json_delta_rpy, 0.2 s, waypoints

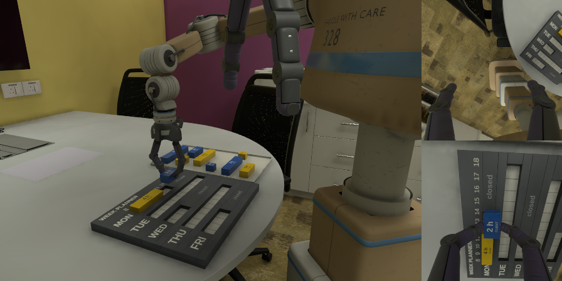R 416 -303 75, -1 0 -100, -79 61 1, 24, tips 0 -20 146, 0 21 146. L 359 198 369, 0 0 -100, 0 -100 0, 126, tips 0 75 146, 0 -74 147. Base. Camera 454 455 399, -20 -93 -30, -98 21 -1

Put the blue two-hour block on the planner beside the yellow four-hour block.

{"right": {"position": {"x": 12.3, "y": 5.3, "z": -5.7}, "rotation": {"roll": -0.1, "pitch": -0.5, "yaw": -0.1}, "grip": 0.07, "thumb": {"thumb_x": 0.0, "thumb_y": 16.7, "thumb_z": -6.5}, "index": {"index_x": 0.0, "index_y": -25.7, "index_z": -10.7}}, "left": {"position": {"x": -0.1, "y": 0.0, "z": 0.1}, "rotation": {"roll": -0.1, "pitch": 0.0, "yaw": 0.0}}}
